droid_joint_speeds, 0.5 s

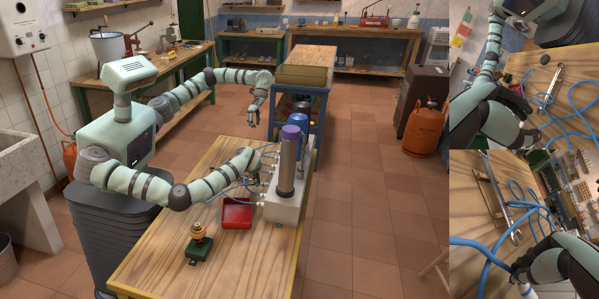R joints 84 17 -52 64 105 -77 -29, 569 114 902, 23 5 -97, -20 98 0, 1, tips 13 31 106, 20 44 106, 5 44 107. L joints 106 87 -87 82 -68 103 50, 510 327 1061, 19 -7 -98, 35 94 0, 22, tips 13 -22 104, 20 -57 105, 5 -57 105. Torso joints 191. Base. Camera 772 -902 1662, -27 82 -50, 95 31 -2

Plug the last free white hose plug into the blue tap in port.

[0.08, -0.09, 0.05, -0.28, 0.06, -0.04, -0.16, 1.00, 0.002, 0.013, -0.008, -0.003, -0.006, -0.004, -0.002, -0.006, -0.004, 0.00, -0.01, 0.00, -0.02, 0.00, 0.00, 0.00, 0.73, 0.000, 0.000, 0.000, 0.000, 0.000, 0.000, 0.000, 0.000, 0.000, 0.000, 0.000, 0.000, 0.000]
